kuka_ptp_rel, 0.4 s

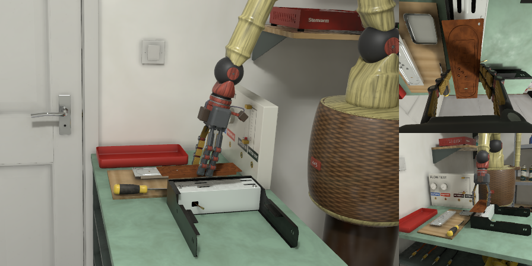R joints -2 17 45 95 4 9 -5, 584 25 134, 24 2 -97, -5 100 1, 75. Torso joints 418. Camera 976 1344 620, -27 -92 -27, -96 26 5

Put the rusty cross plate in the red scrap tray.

PTP_REL {A1 9.40, A2 3.87, A3 -1.97, A4 -5.23, A5 -0.79, A6 3.46, A7 0.36}
GRIP(65.6)
